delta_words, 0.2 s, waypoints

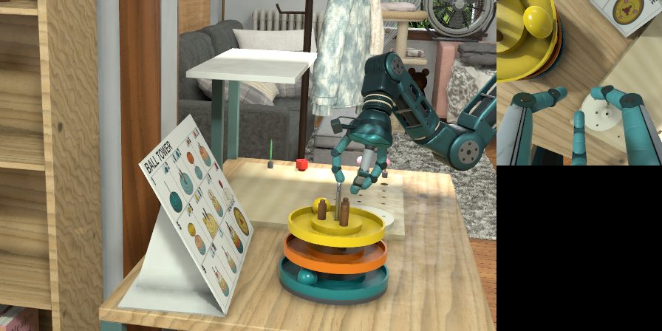R 235 430 1445, -22 97 9, 4 -8 100, 42, tips 0 -30 152, 25 15 152, -25 15 152. Base. Camera 585, 1 27 96, 100 -3 0

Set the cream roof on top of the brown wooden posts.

R right 11 down 22 away 48 tipnear 1 cw 5 tipright 4 open 7t500497500i503501500m497502500 B500500500
